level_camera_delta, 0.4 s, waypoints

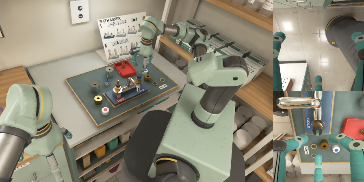R 121 628 854, 0 100 1, -13 0 99, 51, tips 0 -33 147, 29 17 147, -29 16 147. L -176 548 250, 0 100 0, 42 0 91, 142, tips 0 82 147, 71 -41 147, -71 -41 147. Base. Camera 818, 10 69 71, 99 -14 0

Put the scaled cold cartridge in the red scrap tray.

R496499493499500500499t500501499i500500500m501499500 L501500500500500500500 B500500500
